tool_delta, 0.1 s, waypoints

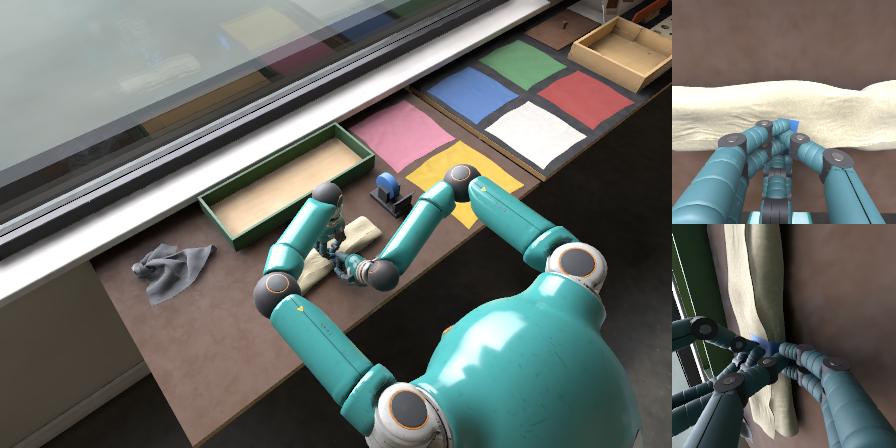R -9 1087 673, -43 71 55, 44 70 -56, 0, tips 0 -3 144, 12 3 146, -12 4 145. L -34 1073 714, 1 100 0, 79 -1 61, 0, tips 0 3 144, 12 -2 145, -12 -2 146. Base. Camera 1119, -2 80 60, 100 2 0

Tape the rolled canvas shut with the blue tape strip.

R499502503501500500501t500508496i500493497m500495498 L500500501500500499500t500493497i500505498m500506497 B501500500
